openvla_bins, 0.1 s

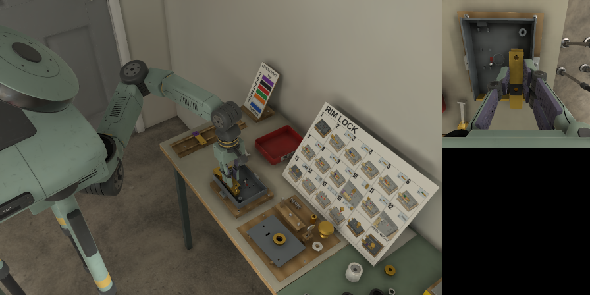R 34 97 1337, 8 76 64, -83 41 -38, 21. Base. Camera 1106, -1 -70 -72

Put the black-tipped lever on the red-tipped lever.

129 130 129 128 128 128 26 128 128 128
